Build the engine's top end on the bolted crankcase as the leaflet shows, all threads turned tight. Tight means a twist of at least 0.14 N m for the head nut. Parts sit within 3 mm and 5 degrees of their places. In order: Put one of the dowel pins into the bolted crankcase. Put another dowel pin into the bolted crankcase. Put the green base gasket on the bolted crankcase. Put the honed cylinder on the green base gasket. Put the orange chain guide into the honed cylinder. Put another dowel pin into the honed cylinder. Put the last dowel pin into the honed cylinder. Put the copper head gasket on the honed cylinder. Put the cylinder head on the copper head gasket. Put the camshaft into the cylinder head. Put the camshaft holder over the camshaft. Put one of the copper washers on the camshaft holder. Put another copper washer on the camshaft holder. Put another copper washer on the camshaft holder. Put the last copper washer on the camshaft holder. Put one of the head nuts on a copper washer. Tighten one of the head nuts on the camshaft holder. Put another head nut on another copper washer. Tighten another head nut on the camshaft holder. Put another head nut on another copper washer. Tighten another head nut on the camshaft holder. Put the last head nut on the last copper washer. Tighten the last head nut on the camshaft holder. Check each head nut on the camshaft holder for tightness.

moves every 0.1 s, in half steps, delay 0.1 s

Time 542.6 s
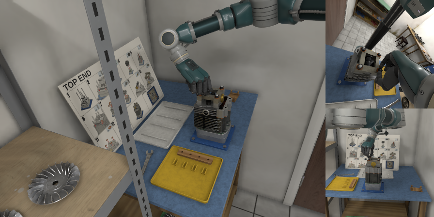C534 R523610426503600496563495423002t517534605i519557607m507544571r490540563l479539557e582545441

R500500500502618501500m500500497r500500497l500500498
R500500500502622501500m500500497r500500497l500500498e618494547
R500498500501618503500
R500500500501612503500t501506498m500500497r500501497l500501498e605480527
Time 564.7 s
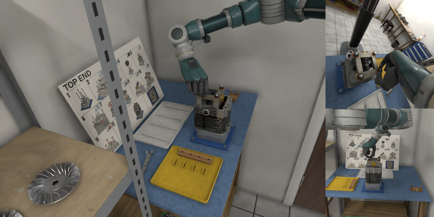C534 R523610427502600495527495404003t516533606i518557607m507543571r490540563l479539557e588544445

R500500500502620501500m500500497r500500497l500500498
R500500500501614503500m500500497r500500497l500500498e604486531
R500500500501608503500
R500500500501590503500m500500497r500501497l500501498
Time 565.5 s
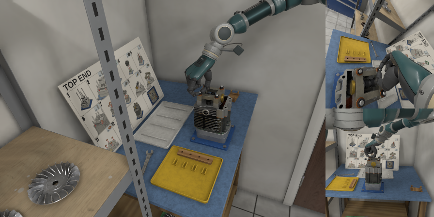C534 R523610428496600497414495449002t517533607i518558607m507544565r490541558l478540552e620535455

R503500495500548500500l500501499e510484499
R503500495500548500500m500501499r500501499e513508502
R503500495502550501500r500501499
R502500497502550501500t502506496i501493497
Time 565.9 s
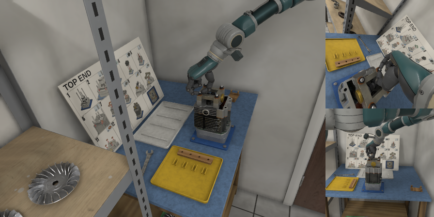C534 R523610428495600499401495486003t516533606i518558607m507545563r490542556l478542551e622531455

R502500497500550500500
R502500497501564498500
R502500497503582499500
R501500498503596499500
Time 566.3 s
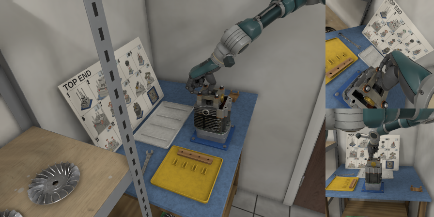C534 R524610428495600501404495529003t517533606i518558608m507545562r490543556l478542551e621535456

R501498498502608501500e412510485
R501498498503614499500
R501498498503608499500
R501498498503594499500e415516470
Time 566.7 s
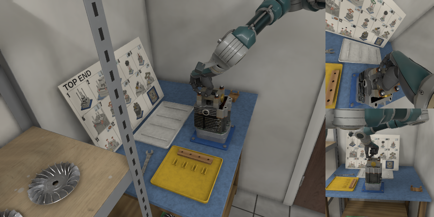C534 R525610428497600504451495587003t516533607i518557608m507545562r490543556l478542551e604538452

R501498498501570498500
R500498500502544497500
R500498500501522498500
R500498500501508498500
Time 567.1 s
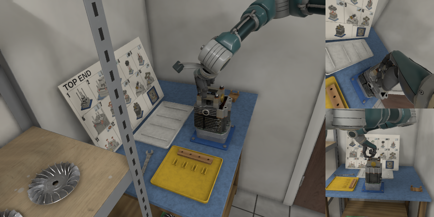C534 R525610427499600505493495600003t516533607i518557608m507545562r490543556l478542551e592541447

hold
hold
R499498502501496498500t502504498i501496498
R499498502501488498500t500501499i500499499
R499498502499474497500t500499500i500501500
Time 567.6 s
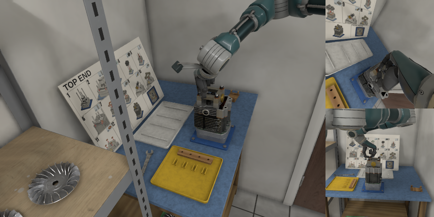C534 R525610427499600505492495600003t516533607i518557608m507545562r490543556l478542551e591541447

R499498502499456497500t500498500i500502500
R501500503498430499500t501498500i500502500e563486525
R502500501498410499500t500497500i499503500
R503500499498394499500t500499499i499503500m500500501r500500501l500500501
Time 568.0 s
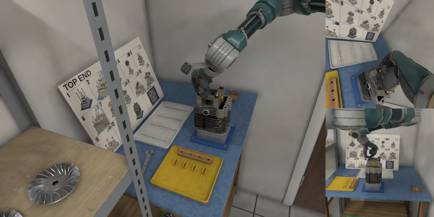C534 R524610428498600504461495592007t516530607i518559608m507545562r490543556l478542551e599539451

R501500498500386500500t500499499e605490522
R501498498500396500500t500501500i500502500m500499503r500499503l501499502
R499498497500412500500t501502500m500499506r500499502l501497503e556480506
R498500496498420499500r500498506l501499503
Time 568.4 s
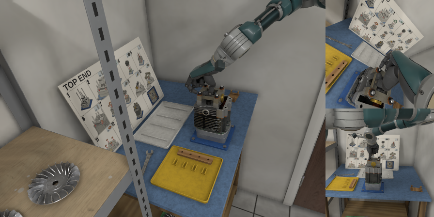C534 R524610428496600502408495539009t516529607i518562608m507544564r490542557l478541552e618536455

R499498497497432501500m499500506r500499506l500499505e517474499
R499498497499444502500m499500505r500499506l501500505
R498498499499450502500
R498500499499452502500m500500503e497510501
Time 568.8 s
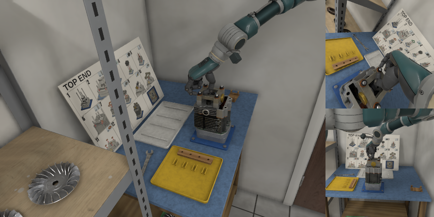C534 R524610428496600500401496489009t518530607i518564608m506543571r491540564l478539557e622531455

R497500501500452500500
R499502497498446499500r499500501
R502500494498440499500
R502498494499436502500
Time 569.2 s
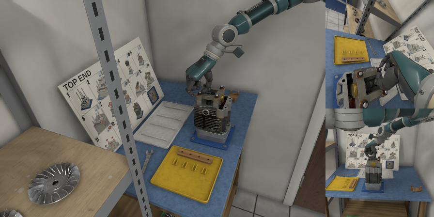C534 R523610428496600498411496454007t517531606i518563608m506543574r490540565l479539559e621534456

R500498493499430502500
R500500493498412499500
R500500493498390499500e402524478
R500498493498380499500
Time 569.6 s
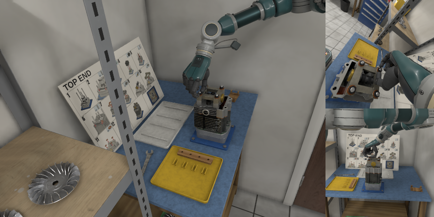C534 R523610427497600496447495415007t517531607i518563608m506543574r490540566l479539559e612542454

R502498494498380499500
R503498495500380500500e383508449
R505498496500380500500
R505496496501390498500
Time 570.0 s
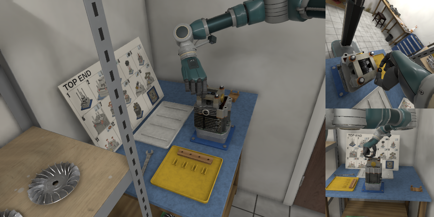C534 R523610426501600494532494405007t517531607i518563608m506543574r490540566l479539559e590544446

R505498496502406497500e436496455
R506498499504430498500
R503498499503456499500
R503498499503478499500
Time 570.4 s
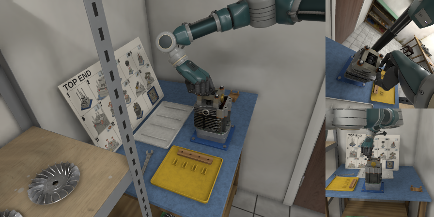C534 R524610426504600496582494443008t517531607i518563608m506543574r490540566l479539559e577544438

hold
hold
hold
Ri500499500
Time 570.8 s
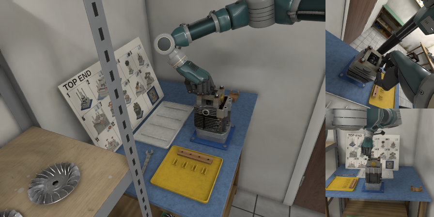C534 R524610426505600497589495455008t517531607i518563608m506543574r490540566l479539559e575543437

R501498498500502500500t500505500i500495500
R501498498500506500500i500495500
R502500497500510500500t501500500i501494500
R502500497500514500500t501499499i501494500
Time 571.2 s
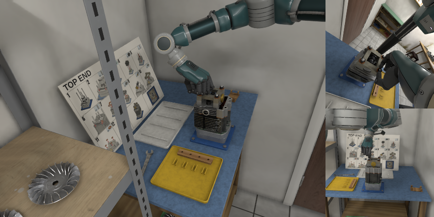C534 R524610426505600497588495453004t517533608i518559608m506543574r490540566l479539559e575543437

R502500497500526500500t501501498i501498498e507500504
R501500498502544501500t501507496i501496496m500500498r500501498l500500498
R498500499502566501500t501511495i501493495m500500497r500500497
R501500498500586500500i501491495m500500497l501500497e553506535
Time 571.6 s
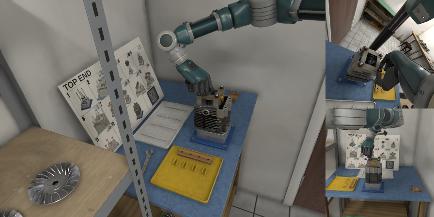C534 R524610426504600497577495437004t517532607i519558608m506543574r490540566l479539559e578544439

R501500498502602501500t501510495i502490495m500500497r500500497
R501500498502614501500m500500497r500500497l501501498e598502551
R502500501502620501500i502490495m500500497l500500498
R503500499500622500500m500500497r500500497l500500498e616488542
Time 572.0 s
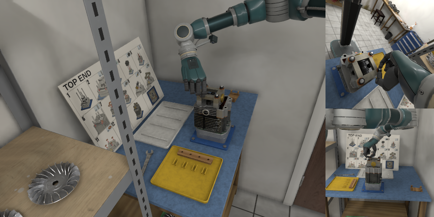C534 R523610427501600496506496400002t515533606i520557608m506544569r490540562l479540555e593544448

R503500499501616503500
R502500501501608503500t504510495m500500497r500501497l500501498
R501500498501590503500
R501500498501568503500m500500497r500501498l500501498e541470503
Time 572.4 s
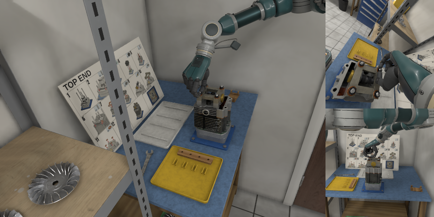C534 R523610427497600497431496428002t515534606i520557607m506544566r490540559l478540553e615541455

R500500500501556503500e519458501
R500500500502552501500
R501500498502550501500t505509495m500501499r500501499l500501499
R501500498502550501500e512492501
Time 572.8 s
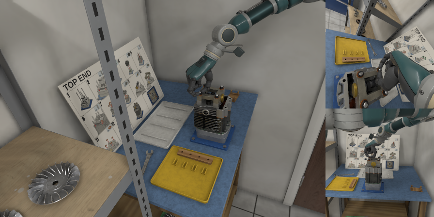C534 R523610428496600498408495462002t515534607i520557607m506544564r490541557l478541552e621533455

R501500498500550500500e515516503
R503500499500550500500r500501499
R502500501502550501500
R502500501502554501500
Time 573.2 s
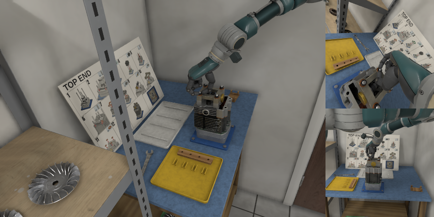C534 R523610428495600499400495496003t516534607i520557607m506545563r490542556l478542551e623533456

R502498501502568501500
R502498501503584499500
R502498501503598499500e433514492
R502498501502610501500e407510484
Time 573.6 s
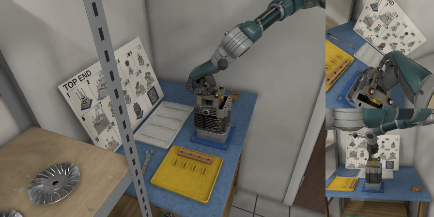C534 R524610428496600502412496547003t517533607i520557608m506545563r490542556l478542551e619537455

R502498501504614501500
R502498501503608499500e398512468
R503496499503588499500
R503496499504562498500t501511495i500492496
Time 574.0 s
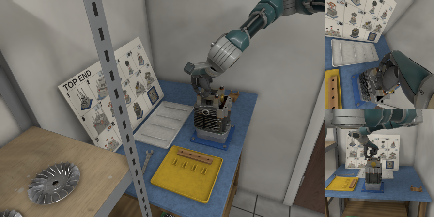C534 R524610428498600504471495596001t518534606i520555607m506545563r490543556l478542551e599540451

R503496499501538498500
R503496499499518497500
hold
hold
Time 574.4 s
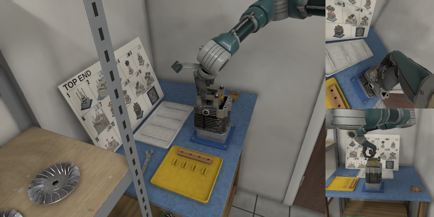C534 R524610427499600505494495600001t516534607i519555608m506545563r490543556l478542551e591542447

R503496502499496497500t502509495i502493495
R503496502499488497500t501504498i501497498
R502496501502472497500t500499500i500501500e516486508
R502498501502454497500t499499500
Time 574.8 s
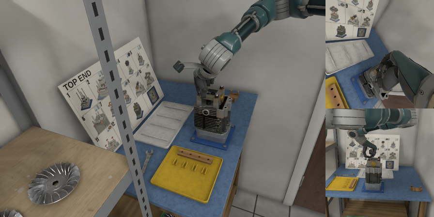C534 R524610428498600505488495599001t517533607i520555608m506545563r490543556l478542551e593542448

R501498503499430497500t499498500i499502500
R500498500498410496500t499497500i499503500e582482528
R498498499499392497500t499495501i499505500
R498500496498384499500t499496500
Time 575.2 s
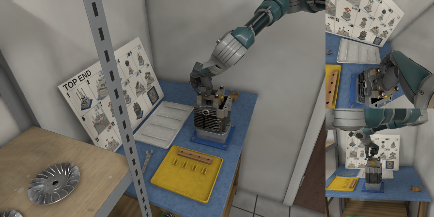C534 R524610429497600504438495578006t516530607i518557608m506545563r490543556l478542551e604539452

R499500494499394502500
R499500494499410502500t501502499i500503500m500499505r500498503l500499501e554474505
R497498493497420501500t501504499m500500506r500499505l501499504
R497498493497430501500m500500506r500499505l501499504
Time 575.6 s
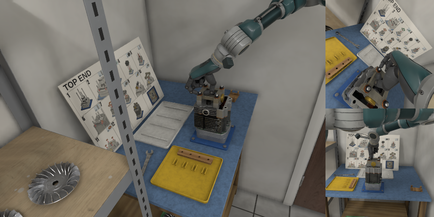C534 R524610428496600502402496518010t516528607i518562608m506544565r490541557l478541551e621536456

R498498496499442502500t501502500m500500506r500499506l501499505
R498498499499450502500l501499504
R498498496499450502500r500500503l501499504e502506501
R496500495499450502500m500500502r500500502
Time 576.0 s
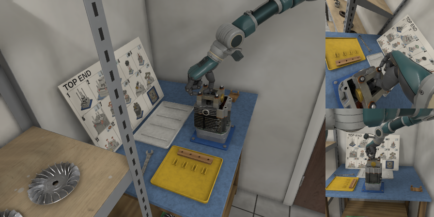C534 R524610428496600499403496476010t519529607i518563608m506544572r491540564l478540557e622532455

R497500498497444501500
R497498498497438501500
R496498495498436503500
R496500495499430502500
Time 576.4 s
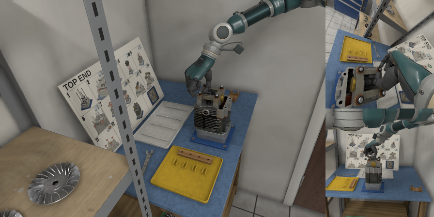C534 R523610428496600497421496439008t518530607i518563608m506544574r491540566l479540559e620537456

R500500493498408499500e434528487
R501498491498388499500
R500498493497380501500e388518466
R502498494498380499500
